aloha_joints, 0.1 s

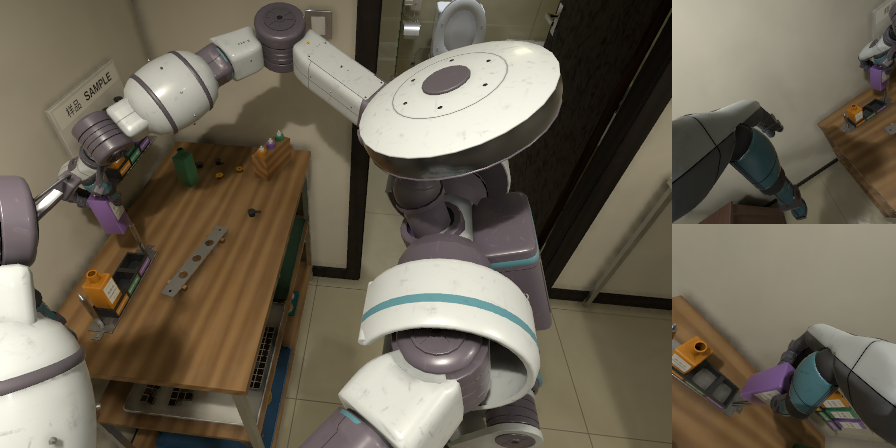R joints 137 31 -115 92 66 -67 53, 869 -131 1088, 5 -33 -94, 99 16 0, 45, tips 21 23 153, 33 89 155, 9 89 154. L joints 100 56 -30 121 72 -113 46, 607 307 1307, 0 0 -100, -100 0 0, 119, tips 21 14 152, 30 -130 154, 6 -130 154. Torso joints 454. Base. Camera 157 497 1761, 14 -70 -70, -98 -20 1
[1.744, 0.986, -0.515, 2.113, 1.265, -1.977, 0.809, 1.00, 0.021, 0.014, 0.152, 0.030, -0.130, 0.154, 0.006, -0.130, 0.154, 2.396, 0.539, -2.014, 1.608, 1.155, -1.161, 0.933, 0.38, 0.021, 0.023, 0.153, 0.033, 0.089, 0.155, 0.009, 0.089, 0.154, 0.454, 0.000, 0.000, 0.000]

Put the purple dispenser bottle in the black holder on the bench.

[1.744, 0.985, -0.515, 2.113, 1.265, -1.978, 0.809, 1.00, 0.021, 0.014, 0.152, 0.030, -0.130, 0.154, 0.006, -0.130, 0.154, 2.343, 0.511, -2.030, 1.603, 1.096, -1.181, 1.027, 0.25, 0.022, 0.038, 0.151, 0.032, 0.079, 0.153, 0.009, 0.083, 0.153, 0.454, 0.000, 0.000, 0.000]
